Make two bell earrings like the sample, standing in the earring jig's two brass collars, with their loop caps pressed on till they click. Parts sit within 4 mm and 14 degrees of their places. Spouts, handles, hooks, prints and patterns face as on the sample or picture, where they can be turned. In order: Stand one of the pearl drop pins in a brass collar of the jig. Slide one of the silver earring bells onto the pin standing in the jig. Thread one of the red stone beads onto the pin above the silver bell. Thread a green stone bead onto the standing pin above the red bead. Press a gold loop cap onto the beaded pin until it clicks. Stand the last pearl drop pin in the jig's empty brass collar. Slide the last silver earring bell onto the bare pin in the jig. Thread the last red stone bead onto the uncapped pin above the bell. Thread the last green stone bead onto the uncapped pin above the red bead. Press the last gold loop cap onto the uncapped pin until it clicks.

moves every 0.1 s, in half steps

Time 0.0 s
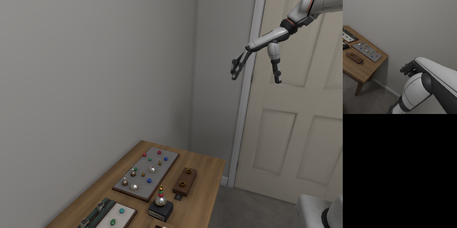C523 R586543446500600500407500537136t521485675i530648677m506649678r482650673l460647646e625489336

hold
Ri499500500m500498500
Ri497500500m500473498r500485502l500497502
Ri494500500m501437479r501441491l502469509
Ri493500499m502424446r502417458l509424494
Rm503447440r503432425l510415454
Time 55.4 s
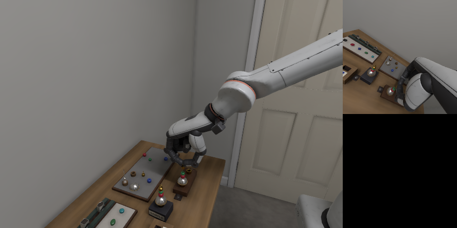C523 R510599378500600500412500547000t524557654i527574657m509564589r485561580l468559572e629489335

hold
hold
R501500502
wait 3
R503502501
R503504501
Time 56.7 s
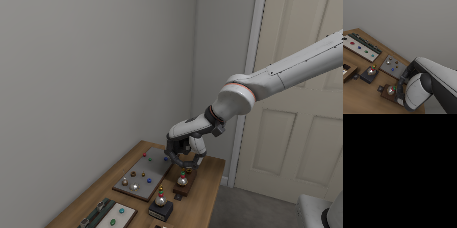C523 R510602378500600500412500547000t524557654i527574657m509564589r485561580l468559572e628489335

R502506499
R503506501
R503506501
hold
R502502499
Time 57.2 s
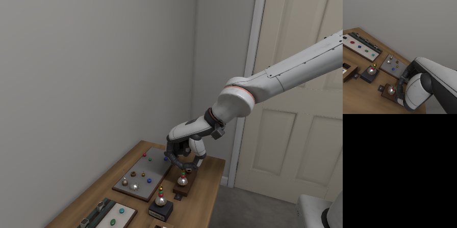C523 R511603378500600500412500547000t524557654i527574656m509564589r485561580l468559572e627489336

R500500500
hold
hold
hold
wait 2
R502502499t503517491i503485491m500499502r500500501l501500501
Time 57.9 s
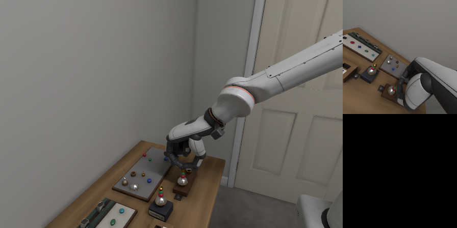C523 R510603378500600500412500547000t524557654i527574656m509564589r485561580l468559572e627489336

R504506499t505527483i506475483r500500502l501499502
R504510499t506531479i507472478r500500501l501500501
R504512500i507471478m500500499r500500499
R504516500t506532479
R504518500t506532478i507470477m500501499r500501499l500500499
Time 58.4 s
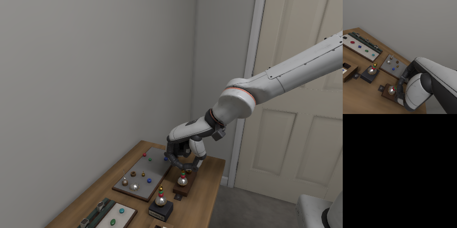C523 R510604378499600500411499546000t524557654i527574656m509563590r486560580l469559573e627489336

R504520499r500501499
R506524498
R506524500
hold
hold
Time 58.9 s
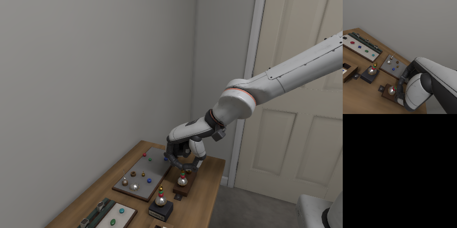C523 R510604378498600500411498546000t524557654i527574656m509564590r486561580l468559572e627489336

R506516500
R504508500
R503502501
R501498502t504525485i505476484m500500499
R501496502t501509495i501491495m500500499
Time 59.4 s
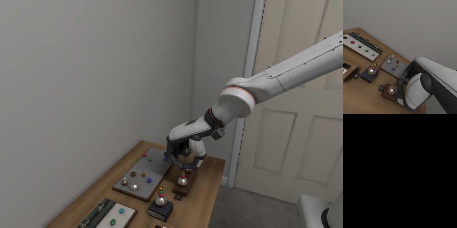C523 R510603378500600500412500547000t524557654i527574657m509564589r486561580l468559572e627489336

Rt500499500i500500499m500500501
Rt500498500i500501500m500500501
Rt500498500i500502500
Rt500498499i500502499
Rt500494499i499508499m500499502r500499502l500499502
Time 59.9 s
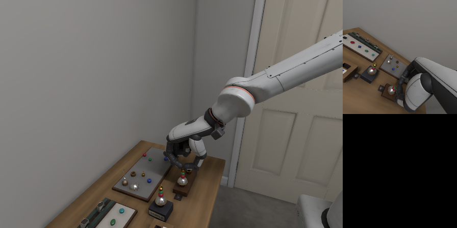C523 R511603378500600500412500547000t524554654i526577656m509564590r486561580l468559572e627489336

Rt501492500i499510500m500500503r500500505l500500504
Rt500495501i499507501m500497507r500497508l501498504
Rm499500508r500498505l502496505
R502498499t500499500i500502500m499500509r500500503l502497505
R502486499t500499500m500500508r500500503l501500503
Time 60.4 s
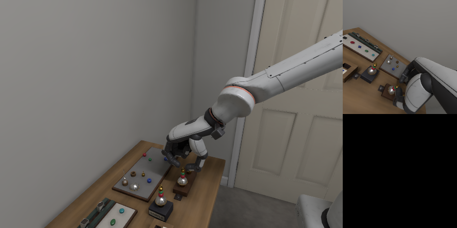C523 R511603378500600500412500547006t524547654i525587657m509563601r486559588l470555580e627489336

R498474501m500499505l501500503
R482472503r500500503
R461482504m500500501r500500503l500500503
R438490505
R421498507r500499502l500500502
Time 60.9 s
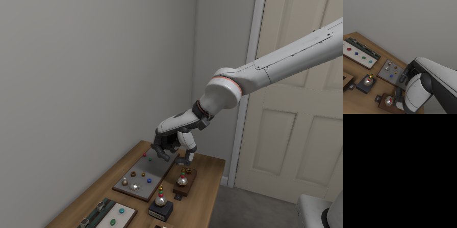C523 R500598379500600500412500547006t524546655i526587656m509562605r486559592l470555584e622489338

R409504507
R402506507r500499501
R402504507
R400506506
R410510506
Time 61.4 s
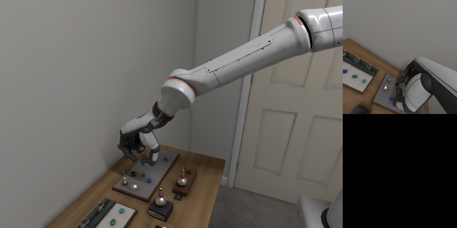C523 R473600380501600500411501546006t524546655i526587656m509562605r486557594l470555585e598494344

R424516508
R446524505
R471534503
R490532502
R500524500
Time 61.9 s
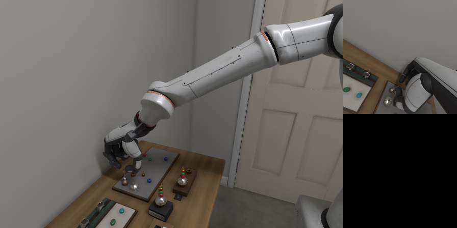C523 R462608381501600500411501546006t524546655i525587656m509562605r486557594l470555585e585500347

R503512501
hold
hold
hold
R502510499
R502520499
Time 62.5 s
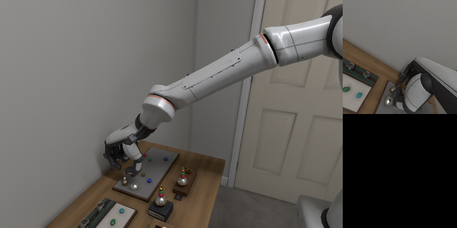C523 R462610381500600500411500547006t524546655i525587656m509562605r486557594l470555585e584500347

R502526499
R502524499
R502518499
R503510501
R503504501
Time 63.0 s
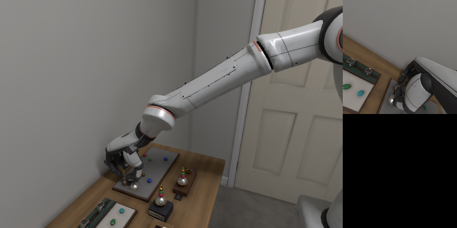C523 R462616381500600500412500547006t524546655i525587656m509562605r486557594l470555585e581501348

hold
hold
Rt501503500i500497500
Rt500505500i500495500
Ri500495500
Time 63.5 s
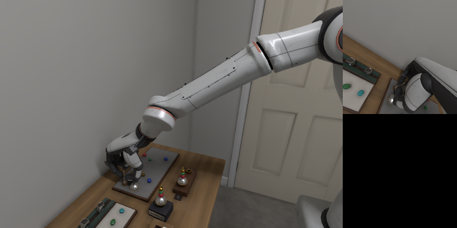C523 R462616381500600500412500547001t524550655i526584657m509562605r486557594l470555585e581501348

Rt500503500i500495500
Rt500503500i500495500
Rt500503500i501495500
Rt500503500i501495500
Rt500504500i501495500
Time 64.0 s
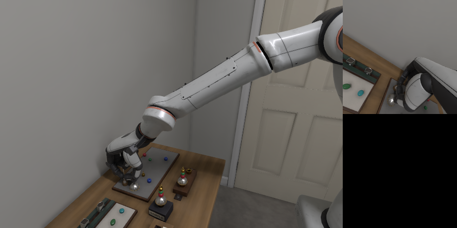C523 R462616381500600500412500547000t524554655i527577657m509562605r486557594l470555585e581501348

Rt500504500
Rt500500499i500499499
Rt500502497i500497497m500500497r500500497l501501497
Rt501503497i500496497m500499495r500500496l501501496
Rr500500496
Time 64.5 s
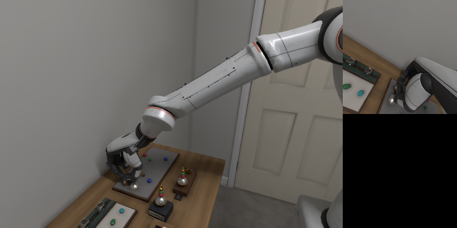C523 R462616381500600500412500547000t524554654i526576656m509561601r486558590l470556581e581501348

Rt501504499i501497499m500500495r500500496l501501496
Rm500500495r500500496
Rr500500496l500501497
Rm500500496r499501496l500501497
hold
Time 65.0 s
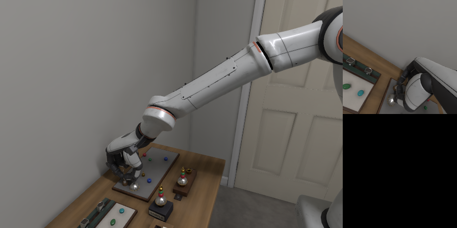C523 R462616381500600500412500547000t524555655i527576657m509561594r486558584l470557576e581501348

Rm500501497r499501497l500501498
hold
Rm500502498r500502498l500501499
R504492500
R506482500
R516468502
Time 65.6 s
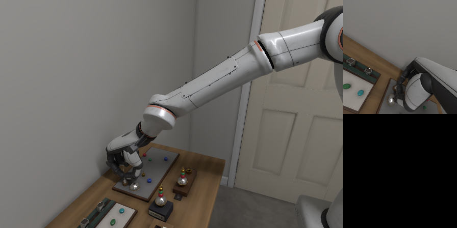C523 R462614381500600500411500547000t524555655i527576657m509563591r486560582l469559574e582501348

R533458507500498500500
R557456515
R580462519500496500500
R596470521499496498500
R603474523499496498500
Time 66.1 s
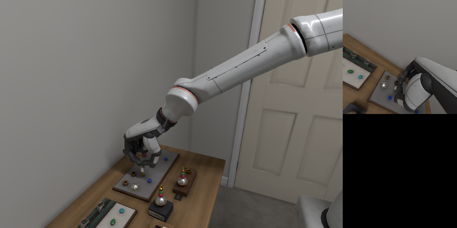C523 R479604385499600501410499544000t524555655i527576657m509564591r486560582l469559574e599493345

R601476524499494498500
R604478525499494498500
R601480524499494498500
R598482522499496496500
R584494519499496496500
